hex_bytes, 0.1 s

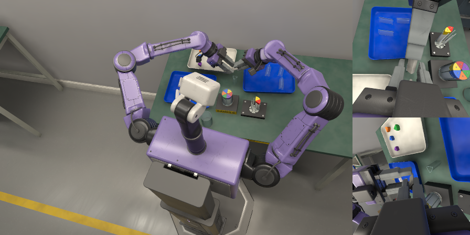R 91 1107 798, -66 71 27, 66 71 -27, 11. L 61 1129 809, 65 71 -27, -38 0 -92, 30. Base. Camera 1257, -16 88 45, 98 17 0

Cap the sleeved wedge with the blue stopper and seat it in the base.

8057FE81574A7F66D1EB07977C376E80E7916EAAEE800800800
